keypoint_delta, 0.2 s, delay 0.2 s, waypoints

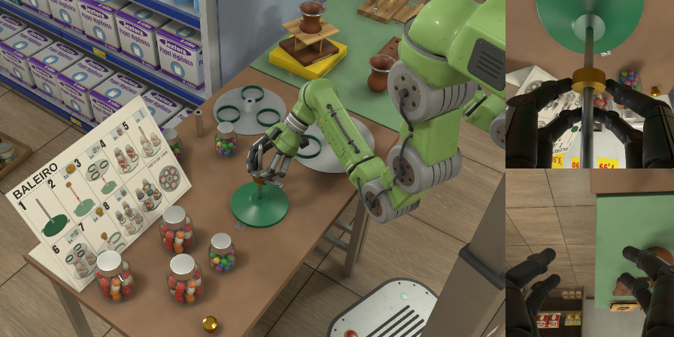R 488 1074 1287, 26 90 35, -81 0 59, 78, tips 18 -47 146, 18 47 147, -18 47 147, -18 -47 147. L 14 1057 966, -59 74 -33, 48 0 -87, 33, tips 18 23 147, 18 -26 147, -18 -8 142, -18 7 142. Base. Camera 1197, 0 73 68, 100 0 0

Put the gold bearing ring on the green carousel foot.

R500500500504500497497500503t500500500i500500500m500500500r500500500 L501572498493501516508501490t500487496i499519494m500501500r500499500 B500500500
